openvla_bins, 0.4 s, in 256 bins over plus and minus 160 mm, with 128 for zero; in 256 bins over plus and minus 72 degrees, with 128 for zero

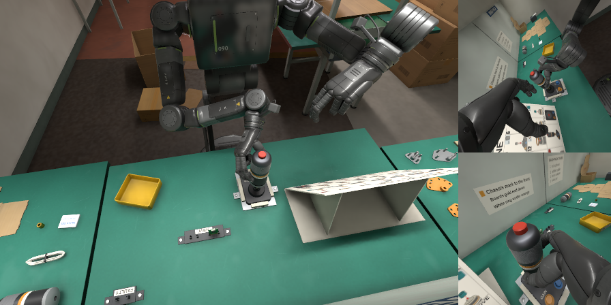R 91 62 690, 41 88 22, -83 47 -32, 53, tips 15 11 124, 24 79 126, 7 79 126, -10 40 66, -22 39 60. L 267 -113 589, 2 59 81, 91 -35 23, 75, tips 15 -2 124, 23 -92 125, 6 -92 125, -10 -40 66, -22 -39 59. Base. Camera 734, -2 -59 -81

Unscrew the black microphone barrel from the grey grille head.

127 129 127 127 98 87 92 129 147 124 127 118 126 127 118 125 128 128 124 129 129 124 128 128 128 128 128 128 201 128 128 128 128 128 128 128 128 128 128 128 128 128 128 128 128 128 128
